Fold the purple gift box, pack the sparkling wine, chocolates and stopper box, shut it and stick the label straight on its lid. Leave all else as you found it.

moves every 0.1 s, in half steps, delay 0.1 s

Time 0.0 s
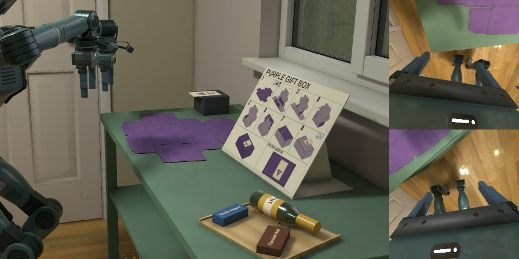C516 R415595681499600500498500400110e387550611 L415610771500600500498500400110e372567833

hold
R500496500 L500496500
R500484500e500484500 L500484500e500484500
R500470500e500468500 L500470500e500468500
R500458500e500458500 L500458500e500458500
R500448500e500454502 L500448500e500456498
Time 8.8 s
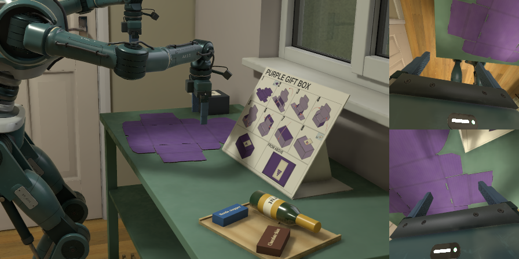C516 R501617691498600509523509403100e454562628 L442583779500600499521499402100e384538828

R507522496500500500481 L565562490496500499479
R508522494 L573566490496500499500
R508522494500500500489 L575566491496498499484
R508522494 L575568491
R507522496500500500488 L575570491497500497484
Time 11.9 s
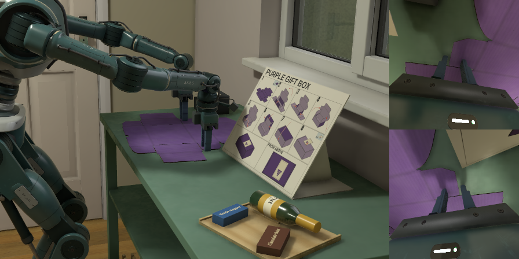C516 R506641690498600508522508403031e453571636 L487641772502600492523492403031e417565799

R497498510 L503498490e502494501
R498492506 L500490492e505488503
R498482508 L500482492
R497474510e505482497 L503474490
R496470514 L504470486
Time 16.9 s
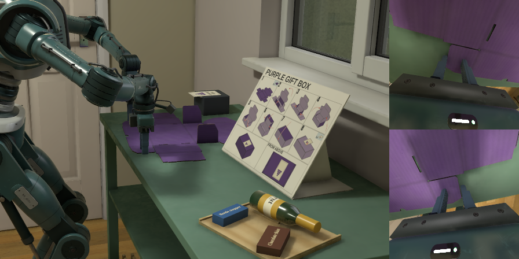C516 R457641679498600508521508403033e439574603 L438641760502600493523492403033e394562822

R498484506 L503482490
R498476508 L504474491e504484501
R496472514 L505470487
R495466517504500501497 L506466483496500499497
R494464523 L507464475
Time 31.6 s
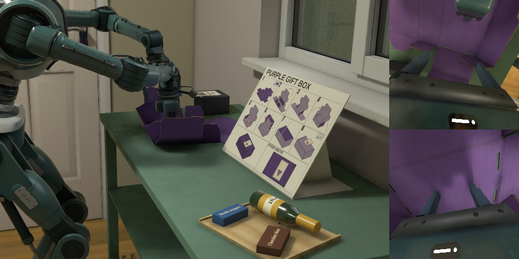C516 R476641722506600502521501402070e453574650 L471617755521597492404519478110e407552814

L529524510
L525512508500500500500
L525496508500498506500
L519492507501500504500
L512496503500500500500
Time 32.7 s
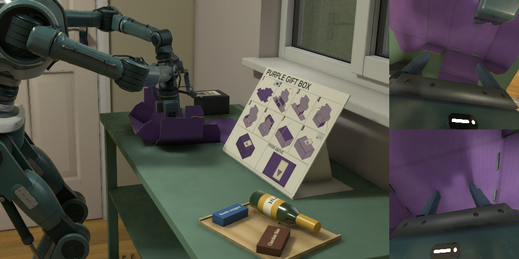C516 R476641722505600502521501402070e453574650 L477616757519598492404517477110e410552811

hold
L504504501
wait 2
L537506510497500510500
L572512519494500521500
L582528519494500523500
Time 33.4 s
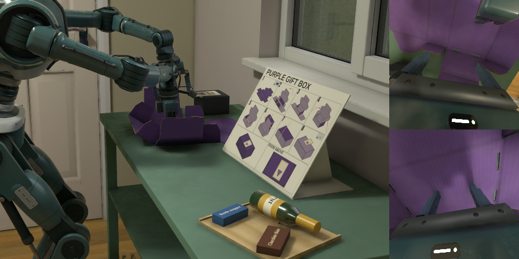C516 R476641722505600502521501402070e453574650 L482617758514599491403512477110e415553806

L568544516497500520500
L542562513499500512500
L519572507498500506500
L501566504
L494544500
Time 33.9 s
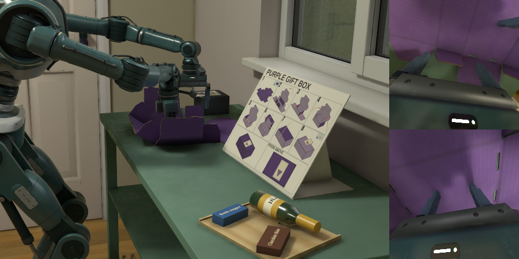C516 R476641722505600502521501402070e453574650 L493631761501599487403498477110e422562791

L492514500
L492490500e496486515
L490476497499500502500
L486472496499500504500
L483472495498500506500
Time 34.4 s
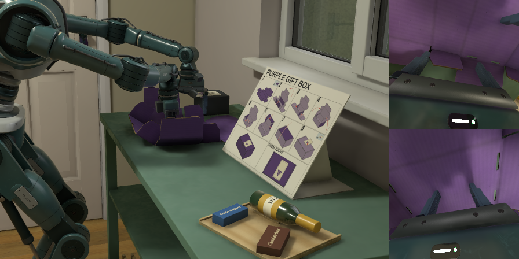C516 R476641722505600502521501402070e453574650 L490631761501599488403498477110e421560795

L479472494498500508500
L472474495497500510500
L469474494497502510500
L463476492497502512500
L459480489497500512500
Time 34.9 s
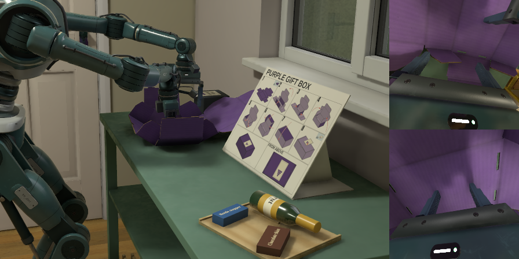C516 R476641722505600502521501402070e453574650 L484623760496599486403492477110e419557800

L454488488497500512500
L454494488497500512500
L454500488498500514500e490494514
L455508488498500514500
L457514489496500514500
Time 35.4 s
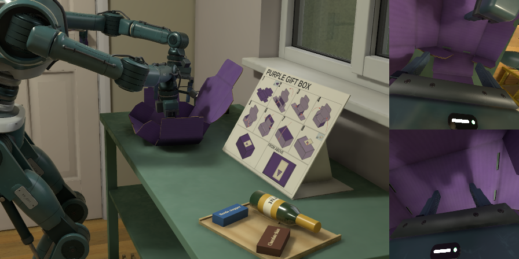C516 R476641722505600502521501402070e453574650 L473618756488598485404485477110e415555805

L459518489496502514500
L465518491
L473520493497500510500
hold
L494514500
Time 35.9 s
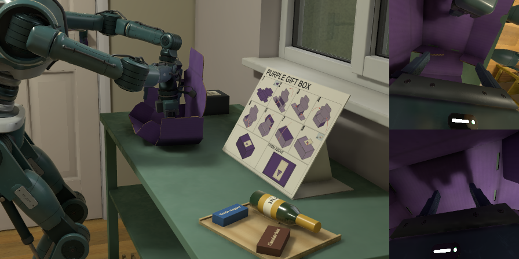C516 R476641722505600502521501402070e453574650 L465619754484597483405480477110e413556807

hold
hold
R499508496
R500484492498502501489
R494452482
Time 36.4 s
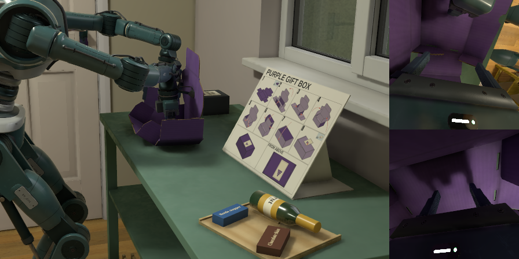C516 R476640722505600502521500402071e453574649 L465619754484597482405480478109e413556808

R489424472497502503479
R482420464497500505500 L496514501500500506500
R475428460498500506483e510464455
R467442454498500508500
R458456448497500510482
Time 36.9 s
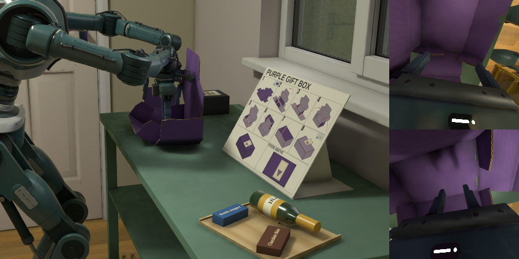C516 R471622713502600500520500402034e455566638 L465619754484597483405480478110e413556807

R447472441497500510500
R440484437497500510484
R437492434497500510500
R437500434497500510489
R447522443497500510500
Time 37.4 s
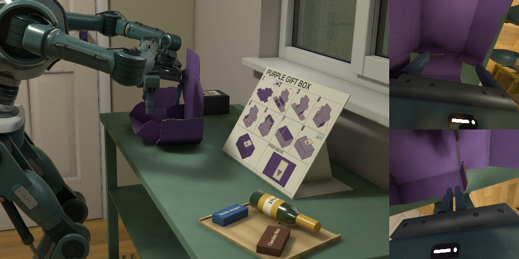C516 R456616696494600499520500402003e451565620 L465619754484597483405480478110e413556807

R462544457498500508500
R486550476
R506540491
R518518501
R520500503
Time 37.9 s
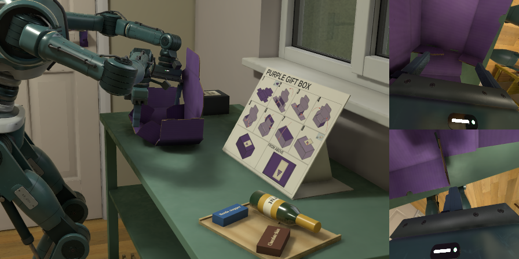C516 R450625688490599498520500402000e448569615 L465619754484597483405480478110e413556807

R525488507
R531486508
R543488511e511484513
R550490513
R552496514
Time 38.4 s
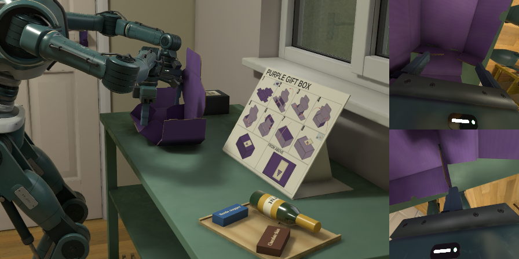C516 R459622690490599498520500402000e450566618 L465619754484597483405480477110e413556807

R548506513 L498514501500502506489
R545512512 L504514501501502504500
R539518510 L510514503500502500482
R531520508 L512516503501502496500
R521520506 L510516501502502494487
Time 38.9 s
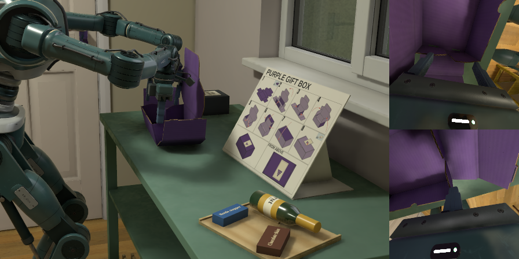C516 R470622693490599498520500402000e452566623 L467620755486598484404482478087e413556807

R510518503 L510518501503502488500
R502514501 L506520502504502486492
L506520502504500485500e491498510
R499508498499500502510 L504520501504500485500
R499488496504500501507 L504518501503500490500
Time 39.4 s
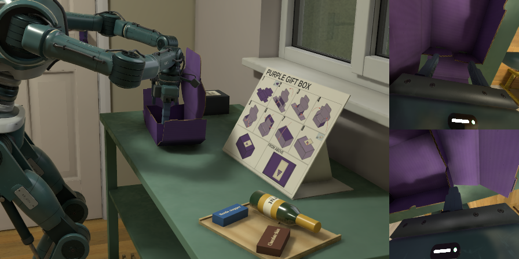C516 R473623694491600498520500402000e452566624 L469622755500599487402497478070e411555810

R503464488510500501510 L501516502502502499489
R518448463519502497500 L501516502
R533446436524502496507 L503516503500500500491
R544450420526502496500
R549460416526500496500 L503514503
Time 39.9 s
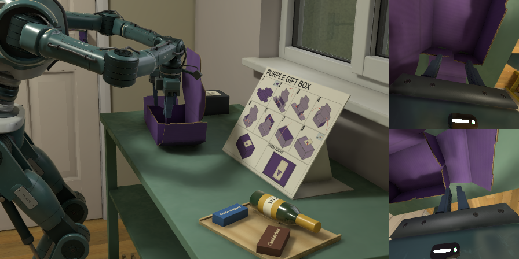C516 R477611684493599513520514403016e446562607 L470622755503599487402500479054e411556810

R549484414525500498500 L503514503502500501500
R547508415522500502500e457492441
R540522428518502503500e466498458
R528524449514500504503
R515518475
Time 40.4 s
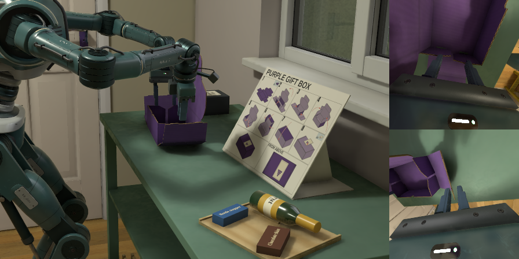C516 R489610663493594533519534408016e436561594 L470623755502599487402499479054e411556810

R506508493
hold
hold
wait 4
R503502503
hold
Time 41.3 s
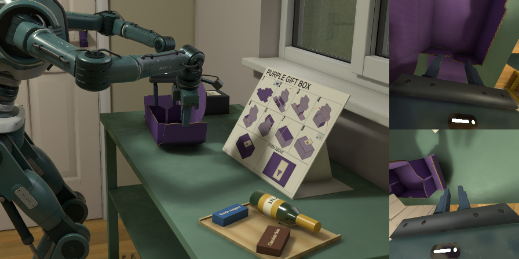C516 R490612660493593535519536409019e436562594 L470623755502599487402499479054e411556810

hold
hold
R505522505506500502508
R510544511512500503521
R510556519515498504500
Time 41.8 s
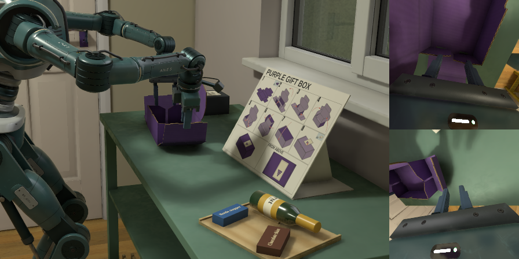C516 R491616662492592539519540410033e436564594 L470623755502599487402499479054e411556810

R507552529518498503516
R499534543518500503500
R492514554516500502510
R490504562515500504500
R488506563515500504508
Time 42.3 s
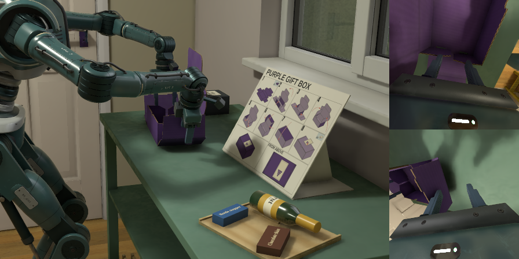C516 R490623674489584553518554418059e437570599 L470622755502599487402499479054e411556810

R488508561515500504500
R488506561514500504500e510512519
R489500559
R490496555
R490498555496500499500
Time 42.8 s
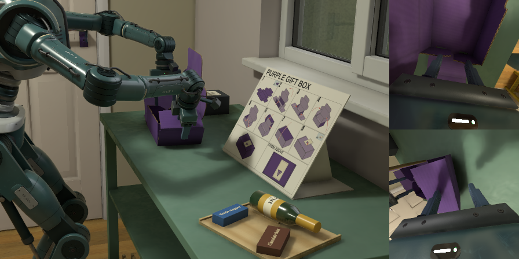C516 R487623689487579560517562423066e440574604 L470623755502599487402499479054e411556810

R490498555492500498493
R491502551485500496500
R493504544475500493492
R498508532467500493500
R499512520463500492497
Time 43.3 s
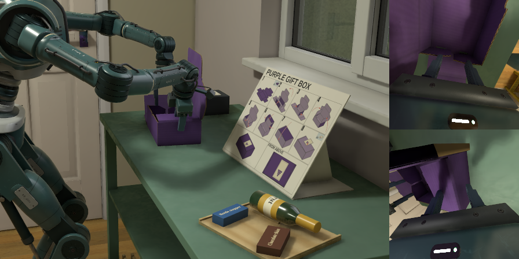C516 R484623702490589545519546414055e447572615 L470623755502599487402499479054e411556810

R501514513463500492500
R500516506463500492500
R501518502463500492500e522478551
R502520501466500489490
R511522499472502480500
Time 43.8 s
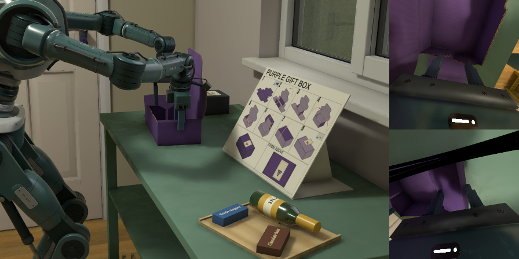C516 R484627703498599513521513403044e453566628 L470622755502599487402500479054e411556810

R515526500480502472490
R519528497492502467488
R519530497503500466490
R519528492509498467484
R519526490509498467490
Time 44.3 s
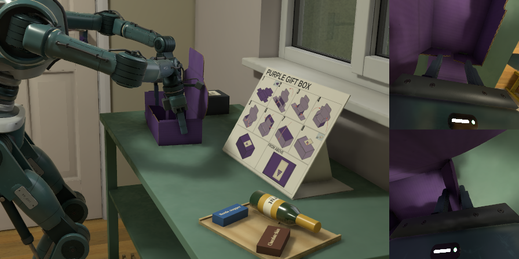C516 R488632701527596506522500402020e453567627 L470622755503599487402500479053e411555810

R520526493503500466490
R518522494496502468484e497510497
R514518495497502481500 L499516502
R507512496498500493500
R505510495
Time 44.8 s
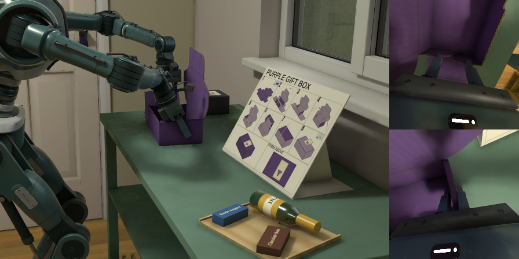C516 R491635701546588508522497402015e451569625 L470622755503599487402500479054e411556810

hold
hold
hold
hold
hold
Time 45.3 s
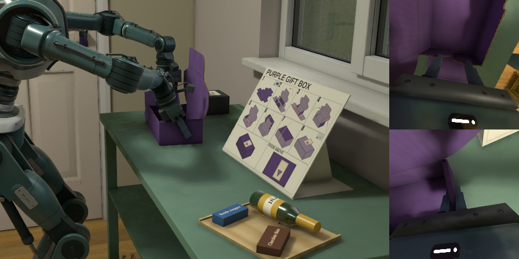C516 R491635701546588511523500403008e451569623 L470622755503599488402500479053e411556810

hold
R503518497490504497509
R503528497
R503536497492504498509
R501542498496504501509
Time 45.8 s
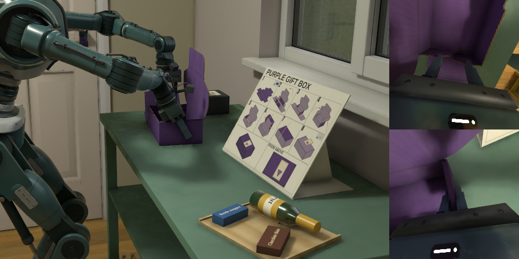C516 R492637700547588509523498403012e451570624 L470622755503599487402500479053e411556810

R501540498496502501509
R501544498
R502546499499500498509
R502548499499500498500
R502550499
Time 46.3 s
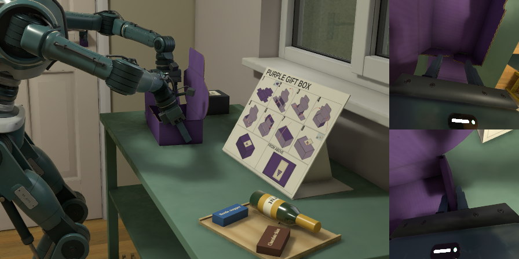C516 R491638700545589507522497402013e451571625 L470622755503599488402501478053e411556810

R502552499
R504554499
R504554499
R504554499
R504554499498502493510
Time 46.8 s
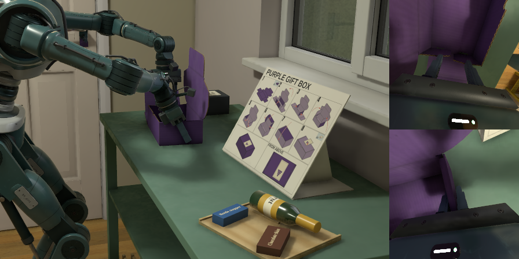C516 R491639700544589507522497402013e451571625 L470622755504599488402501478053e411556809

R504554499498502493506
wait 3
R504550499
R504546499
hold
hold
R504538499 L499494502
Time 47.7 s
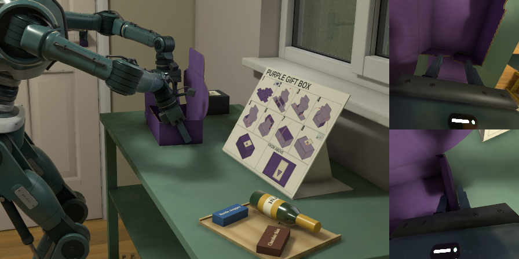C516 R491639700544589507522497403019e451571625 L470622755503599488402501478053e411556810

R504532499 L499474502501498502500
R504528499 L498460506501488504500
R504524499 L496458507500478508500
R504524501500502494500 L495470511501470513500
L493478511501466513500
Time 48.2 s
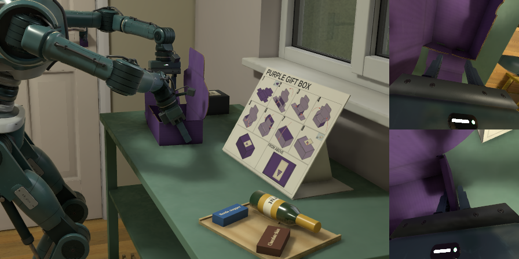C516 R491638700545589507522496403019e451571625 L469613757499599489407495465054e411552811

L491484510501464513500
L491486512501466513497e499486502
L494488517501466513500
L493488519499464512496
L493492521497464510500
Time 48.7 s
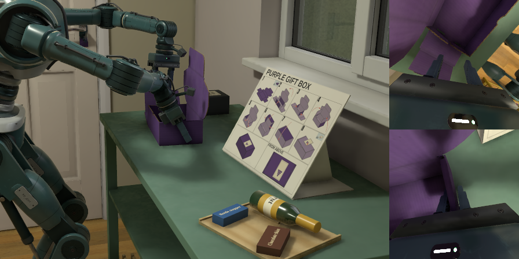C516 R491638700546589507522496403019e451571625 L466608761492599487424486436049e409549812

L494496523498466508497
L495500528496466507500
L496502532494466507495
L499504537494464507500
L498508539493464504496
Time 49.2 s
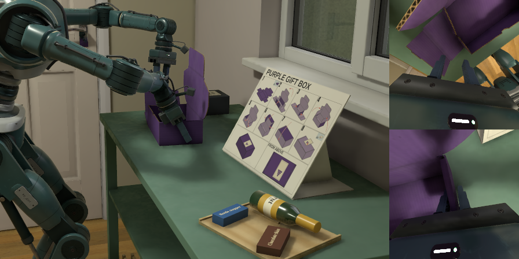C516 R491638700546589507522496403019e451571625 L464607768491598481450479416041e404550817

L500510541493466502500
L499510543493466502495e469496523
Re499508504 L501512546493464502500e467498522
L501510546493464502495
L501510546493464502500
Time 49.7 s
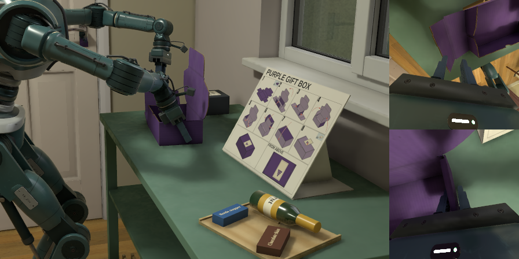C516 R491638700545589507522496403019e451571625 L463609780497596472481472406027e395551823

L499512543493464502495
L501512546493464502500
L501510546493466502496
L501510544493468502500
L501510537493470502500
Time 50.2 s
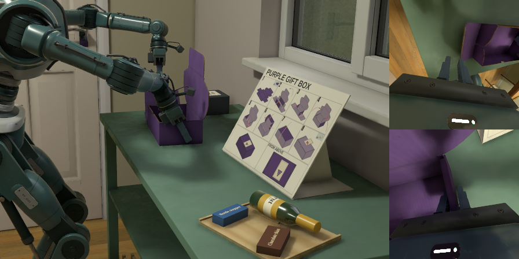C516 R491638700545589507522496403019e451571625 L463612792505594466513466407018e387552828

L502506523496482501500
L502504509
hold
hold
L505522489494498498510
L507538475488498497523
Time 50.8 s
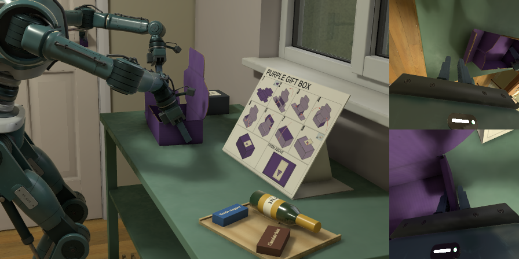C516 R491638700545589507522496403019e451571625 L463612795508593464520463409018e384553828

L510546463484498498500
L512542455484498498523
L514532448485498496500e510518492
L515520444483500495515e515514491
L515516442483500495500
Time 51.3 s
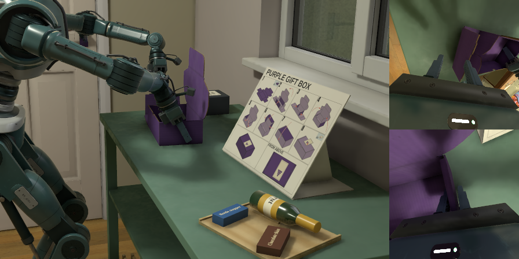C516 R491638700545589507522496403019e451571625 L465622783512587452520450416055e387559827

L515516442484500498506
L515510442486502498500
L517506442488502497500
L517500444
L516496446
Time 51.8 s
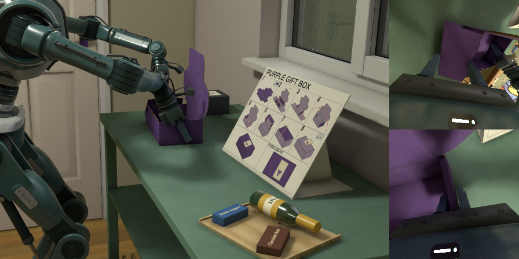C516 R491638700545589507522496403019e451571625 L469623767514579440518439423066e391563823

L517496444504500501500
L518506432505502503492e539494477
R501526502 L519520426511502505500e549492470
L514532431519502507493e555492463
L510540445525502507500
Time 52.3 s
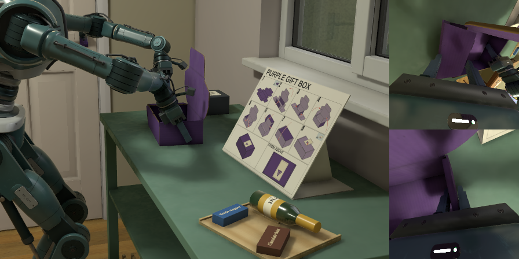C516 R492638700546589507522496403019e451571625 L472619757512586451521450416054e402557818

L506546460527502507500
L503552472529502510500
L503558482529502510496
L502560486527502509500
L503562490527502507492
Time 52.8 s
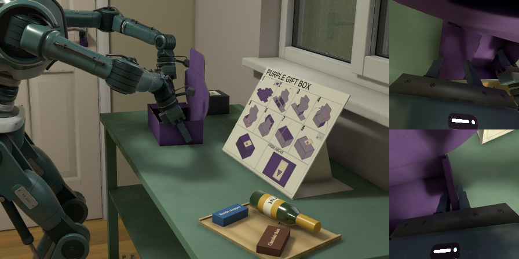C516 R492638700546589507522496403019e451571625 L473620751505598482523481405050e414551807

L505568495526500496500
L513576499523500483485e514514479
R506508502499500502500 L508506502498500501500e497500503
R506508502 L509508498487502509506
hold
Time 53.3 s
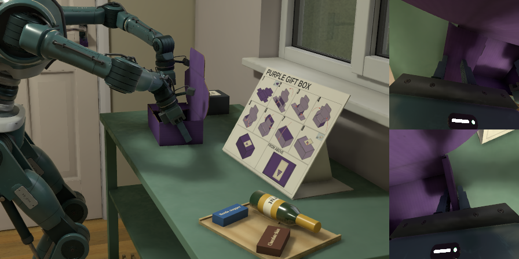C516 R492638700544590507522496403019e451570625 L474620752502600500524500403030e418549802

L498508499497500495500
hold
L499508502498500499515
L496508507503500505500
L494506515510500509522
